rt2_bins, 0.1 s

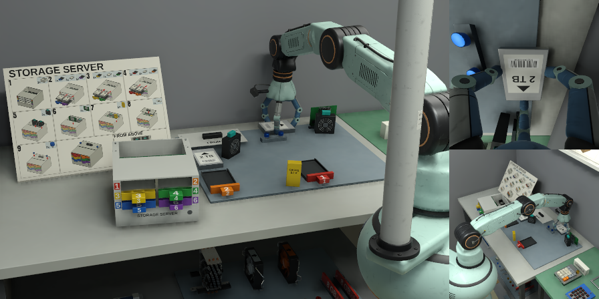R 653 -255 25, 0 1 -100, 58 -81 0, 76, tips 0 -48 146, 38 23 146, -40 23 146. Base. Camera -543 1053 763, 67 -61 -43, -66 -75 2

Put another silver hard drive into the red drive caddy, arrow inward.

0 128 128 133 128 128 128 144 128 128 128 128 128 128 128 128 128 128 128 128
